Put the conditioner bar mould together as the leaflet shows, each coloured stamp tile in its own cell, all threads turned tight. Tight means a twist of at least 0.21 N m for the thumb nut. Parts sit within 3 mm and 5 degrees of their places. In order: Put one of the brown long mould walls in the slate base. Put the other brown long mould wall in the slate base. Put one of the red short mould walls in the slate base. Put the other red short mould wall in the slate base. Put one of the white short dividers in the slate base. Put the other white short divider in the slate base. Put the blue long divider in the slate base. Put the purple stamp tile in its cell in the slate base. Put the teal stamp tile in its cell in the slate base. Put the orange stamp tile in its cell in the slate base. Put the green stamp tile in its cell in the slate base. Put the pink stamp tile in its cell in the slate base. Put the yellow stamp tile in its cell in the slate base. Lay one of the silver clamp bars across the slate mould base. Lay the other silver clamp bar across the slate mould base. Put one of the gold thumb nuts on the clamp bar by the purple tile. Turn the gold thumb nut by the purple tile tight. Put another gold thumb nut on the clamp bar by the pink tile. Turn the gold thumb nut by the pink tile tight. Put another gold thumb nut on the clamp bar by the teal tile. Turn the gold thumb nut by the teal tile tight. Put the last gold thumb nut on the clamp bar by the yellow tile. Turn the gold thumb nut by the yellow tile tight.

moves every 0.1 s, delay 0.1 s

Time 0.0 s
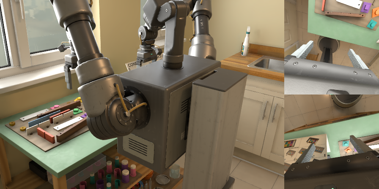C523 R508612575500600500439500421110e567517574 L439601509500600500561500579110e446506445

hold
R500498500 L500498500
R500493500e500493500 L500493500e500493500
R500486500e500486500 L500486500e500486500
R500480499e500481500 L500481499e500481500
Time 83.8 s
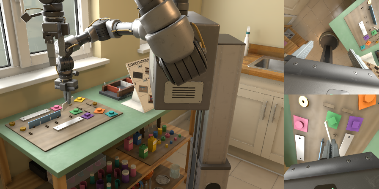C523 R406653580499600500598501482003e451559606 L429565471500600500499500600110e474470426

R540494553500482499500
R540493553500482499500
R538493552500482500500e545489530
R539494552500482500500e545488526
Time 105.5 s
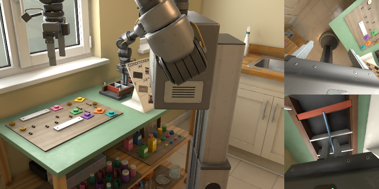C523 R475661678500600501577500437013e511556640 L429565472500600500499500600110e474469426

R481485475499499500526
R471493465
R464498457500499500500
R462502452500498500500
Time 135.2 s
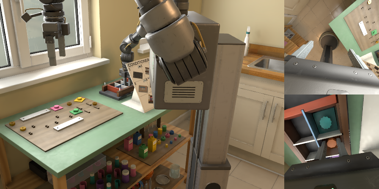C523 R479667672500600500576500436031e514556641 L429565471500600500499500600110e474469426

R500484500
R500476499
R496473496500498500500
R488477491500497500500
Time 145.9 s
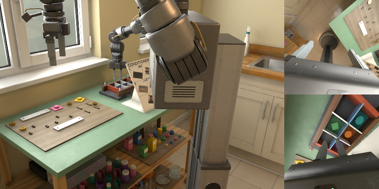C523 R462652670500600500600500510028e508554640 L429565471500600500499500600110e474469426

R465494452
R460494455
R460495461
R460497465e465503491
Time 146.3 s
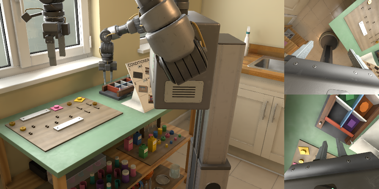C523 R447649649500600500600500510028e502555639 L429565471500600500499500600110e474469426

R467500473
R474502479
R484504487
R493505494
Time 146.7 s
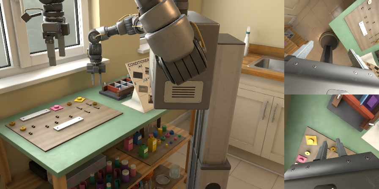C523 R433649636500600500600500510028e489557634 L428565471500600500499500600110e474469426

R498504497
hold
R500500500
hold
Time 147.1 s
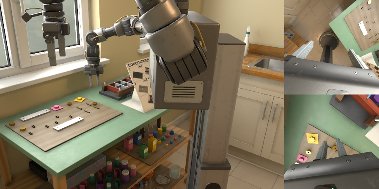C523 R431650634500600500600500510028e486558633 L429565472500600500499500600110e474469426

R501500500 L500500500 B500500502
B500500510
B500500523
R499499498 L500500498 B500500529
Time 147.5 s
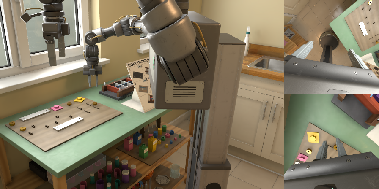C523 R428651632500600500599500512028e485558633 L429565470500600500496500600110e475469425

B500500522
R500499499 L499500498
hold
L502499504
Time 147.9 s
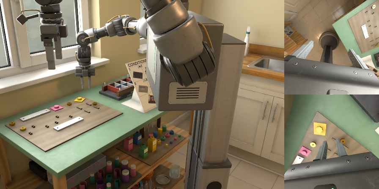C523 R420650625500600500599500517028e475558629 L429565462500600500491500600110e478469421

hold
hold
hold
hold
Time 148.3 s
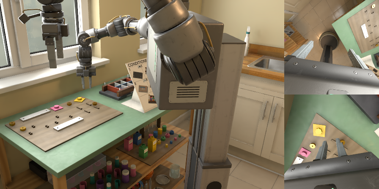C523 R421651626500600500599500517028e476558629 L430565464500600500492500600110e478469422

hold
hold
R496501498
R489502493500501500500
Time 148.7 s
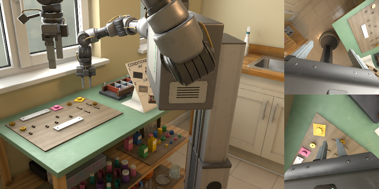C523 R420651626500600500599500517028e476558629 L430565464500600500491500600110e478469422

R479504487500502500500
R470506481500503500514
R460508475500504500500
R451510471500504500500
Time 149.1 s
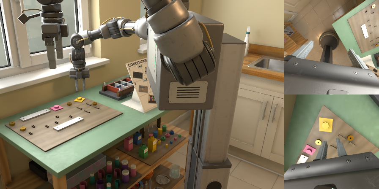C523 R410653619500600499599500513035e468560624 L430565463500600500491500600110e478469422

R448511469501504500500
R449511469501504500500
R457511474501504500500
R467511480501503501500
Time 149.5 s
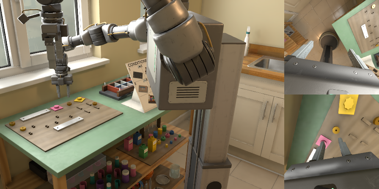C523 R388658605501600499600499507042e446565603 L429565464500600500491500600110e478469422

R479511487500502501500
R490509495
R496505499
hold
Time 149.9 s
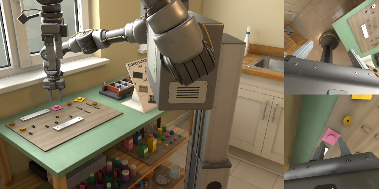C523 R381662600500600499600500504042e435571582 L430565463500600500491500600110e478469422

hold
hold
R500505499501500500500
R499511498
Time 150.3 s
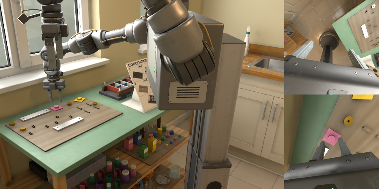C523 R380662600500600500600500504042e434571580 L430565464500600500492500600110e478469422

R499516499
R499517500
R500514500
R500508500
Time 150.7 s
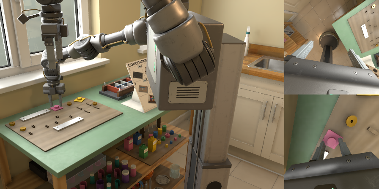C523 R380669599500600500600500504042e434577575 L429565463500600500491500600110e478469422

R500503500
R500501500
hold
R500500500500500500460
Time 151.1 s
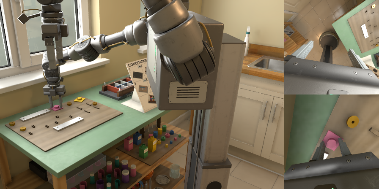C523 R380671600500600500600500504042e434578574 L430565464500600500491500600110e478469422

R500500500500500500460
R500500500500500500460
R500499500500500500471
hold
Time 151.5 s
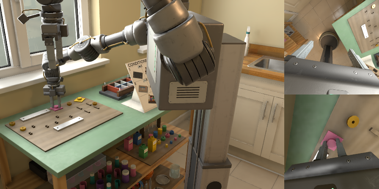C523 R380671600500600500600500504026e434578574 L430565464500600500491500600110e478469422

hold
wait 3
R501495500e500494506
R502489500e502486516
R506482503e509476535
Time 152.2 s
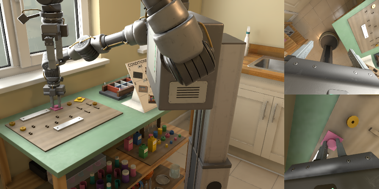C523 R380670600500600500600500504026e434577575 L430565464500600500491500600110e478469422

R514477508
R527477517
R540482524500499500500
R550486530
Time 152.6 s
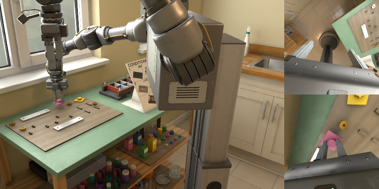C523 R386662603500600501600500504026e442567596 L429565463500600500491500600110e478469421

R556490533
R559492534499499499500
R558493534
R557493535499499500500
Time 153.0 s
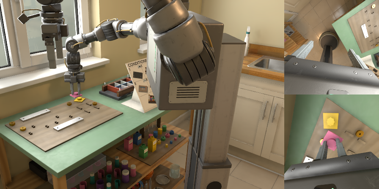C523 R409656618500600501600500506026e464561621 L430565464500600500491500600110e478469422

R557493536
R556492538500499499500
R552492539500499499500
R550492543
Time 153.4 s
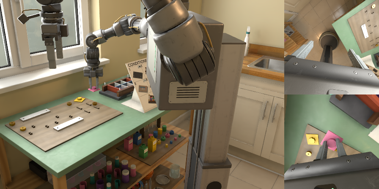C523 R433653635500600501600500507026e487556634 L430565464500600500491500600110e478469421

R546492546500499500500
R538494549
R528497548500499500500
R520504541
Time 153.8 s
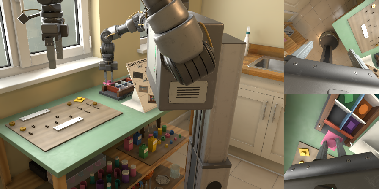C523 R452650656500600500600500509026e503552639 L430565464500600500491500600110e478469421

R513510529
R506513515
R503511506
R501506500
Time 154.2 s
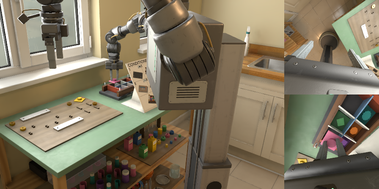C523 R458654669500600500600500509026e502553638 L430565464500600500491500600110e478469421

hold
hold
hold
R499502500
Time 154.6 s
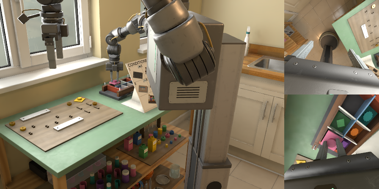C523 R458655670500600501600500509026e502554638 L430565464500600500491500600110e478469422

R499504500
R500506500
R500507500
R500506500500499500500
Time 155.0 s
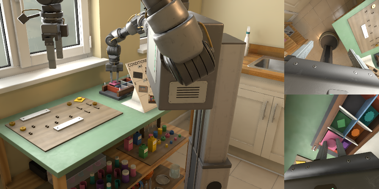C523 R458657670500600500600500509026e501555638 L430565464500600500491500600110e478469422

R501504499
R500504499
R500504500
hold
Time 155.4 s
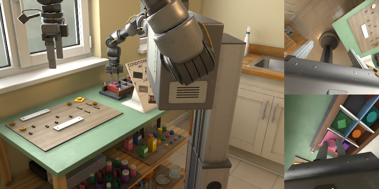C523 R458659670500600500600500510026e499556638 L430565464500600500491500600110e478469422

hold
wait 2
R500501500
R500504500
R500508499
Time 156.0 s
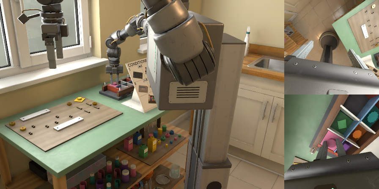C523 R458660670500600500600500510026e499556637 L430565464500600500491500600110e478469422

R500510499
R500512500
R500513500
R500510500
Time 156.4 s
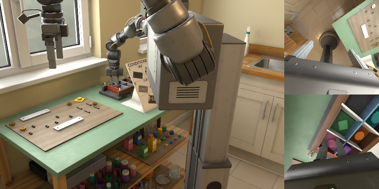C523 R458665670500600500600500510026e497558637 L430565464500600500491500600110e478469422

R500505500
R500502499
hold
hold
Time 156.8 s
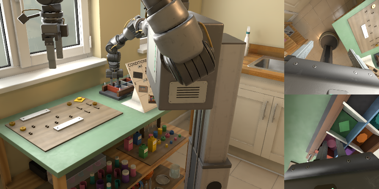C523 R458668670500600500600500510026e496560636 L430565464500600500491500600110e478469422

hold
R500501500500500500510
R500501500500500500505
hold
hold
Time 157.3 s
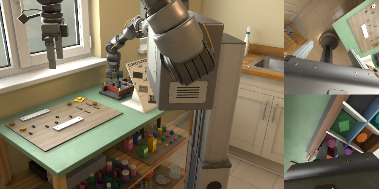C523 R458668670500600500600500510032e496560636 L430565463500600500491500600110e478469422

R500499500
R500495500
R500488500
R500478499
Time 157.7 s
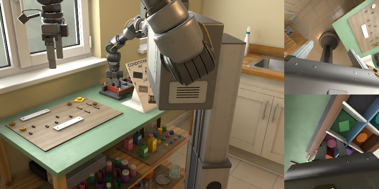C523 R458667670500600500600500510031e496559636 L430565464500600500491500600110e478469422

R500471497500501500500
R497473489500502500500
R493481479500503500500
R487491467499504500500
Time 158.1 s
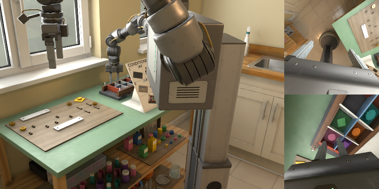C523 R458656668500600501600500509031e501554638 L430565464500600500491500600110e478469422

R480499460499505499513
R467503460500507499500
R454505462500508500500e465508493
R445506466499508500500
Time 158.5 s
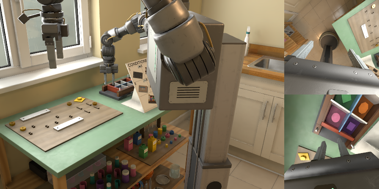C523 R449655652500600500600500500043e499554638 L430565464500600500491500600110e478469422

R441505471500508500500
R442507474500508500500
R444506477500508500500
R453507481500506500500
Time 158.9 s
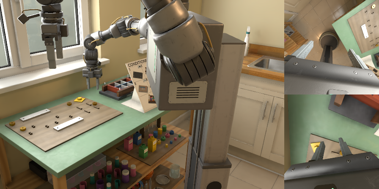C523 R424657638500600500599500488044e478559630 L429565464500600500491500600110e478469422

R463508485500505500500
R477509490
R489508495501501501500
R497505499
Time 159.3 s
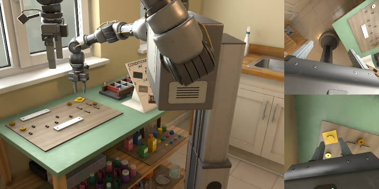C523 R408661630501600499598499480044e461565618 L429565463500600500491500600110e478469422

hold
hold
hold
R499504500500501500500
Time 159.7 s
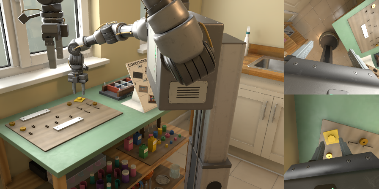C523 R407662630500600500598500480044e460566617 L430565464500600500492500600110e478469422

R499510500
R500516500
R500518500
R500514500
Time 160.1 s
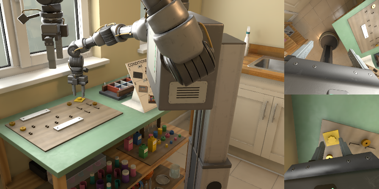C523 R407666630500600500598500479044e459568615 L430565463500600500491500600110e478469422

R500508500
R500503499
hold
hold
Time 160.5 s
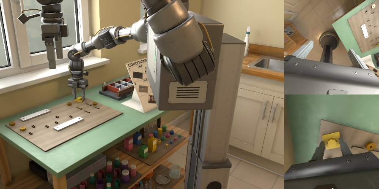C523 R407671630500600500598500479044e458571614 L430565464500600500491500600110e478469422

R500500500500500500460
R500500500500500500460
R500500500500500500460
R500499500500500500461
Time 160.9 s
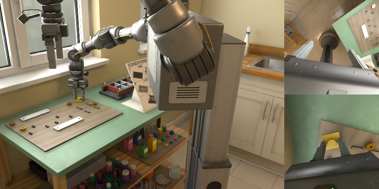C523 R407671630500600500598500479032e458571614 L430565464500600500491500600110e478469422

hold
hold
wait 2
R500495500
R501488500
